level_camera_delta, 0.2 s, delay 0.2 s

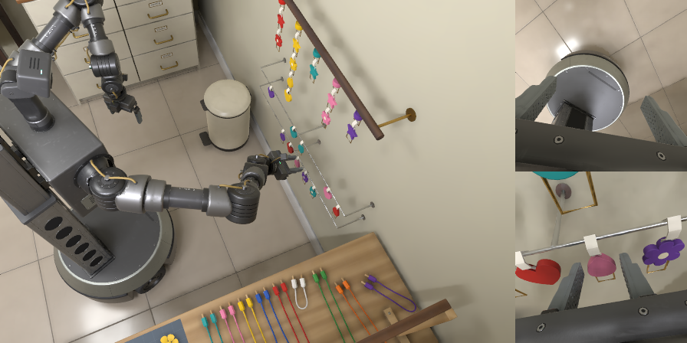R 213 1418 795, 81 47 35, 40 0 -92, 47. L -469 1340 956, 0 100 0, 93 0 -36, 110. Base. Camera 2085, 4 88 47, 100 -4 0

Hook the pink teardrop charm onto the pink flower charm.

R502500500500500500485 L500500500 B500500500
